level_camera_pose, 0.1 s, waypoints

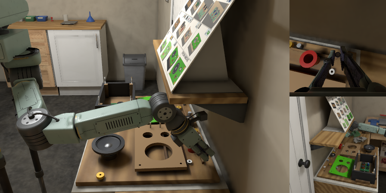R 203 517 644, 62 77 15, 23 0 -97, 15. Base. Camera 590, 0 44 90, 100 0 0
R551629411562577515523500403015 B500500500

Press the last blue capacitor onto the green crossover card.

R535620420566572523536497407000 B500501500
